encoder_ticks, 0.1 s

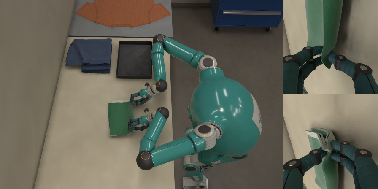R joints 117 56 -86 134 -138 86 103, 513 -58 41, 70 9 -70, -70 -10 -71, 3, tips 0 -14 144, 12 7 146, -12 6 145. L joints 107 60 -77 142 42 -103 110, 486 130 42, 70 9 -70, -70 -9 -71, 5, tips 0 3 142, 12 -21 146, -12 -18 148. Torso joints 340. Base. Camera 306 1023 1651, 8 -58 -81, -99 -14 0
3378,2688,1067,3574,476,3028,3215,3,0,-14,144,12,7,146,-12,6,145,3268,2734,1174,3660,2531,875,3297,5,0,3,142,12,-21,146,-12,-18,148,340,0,0,2048

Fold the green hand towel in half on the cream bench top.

3371,2687,1064,3580,462,3032,3222,0,0,2,137,12,-6,139,-12,-5,140,3263,2728,1166,3663,2518,868,3302,0,0,-9,136,12,-8,141,-12,-1,141,340,0,0,2048
